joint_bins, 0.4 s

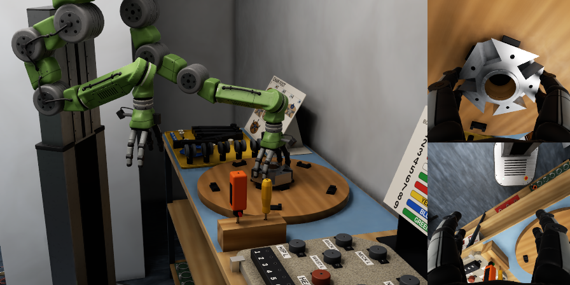R joints -5 -67 70 110 119 149 34, 267 -181 231, 0 0 -100, 0 100 0, 126, tips 18 -74 147, 18 74 147, -18 74 147, -18 -74 147. L joints -1 15 39 31 32 -102 101, 582 188 79, 0 0 -100, -38 -93 0, 126, tips 18 73 146, 18 -70 147, -18 -72 146, -18 73 146. Torso joints 842. Base. Camera 966 -1565 782, -31 90 -32, 95 32 -1

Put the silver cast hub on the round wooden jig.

128 128 128 128 128 128 128 255 128 128 128 128 128 128 128 128 128 128 128 128 129 128 126 129 127 132 125 229 128 128 128 128 128 128 128 128 128 128 128 128 128 128 128 128
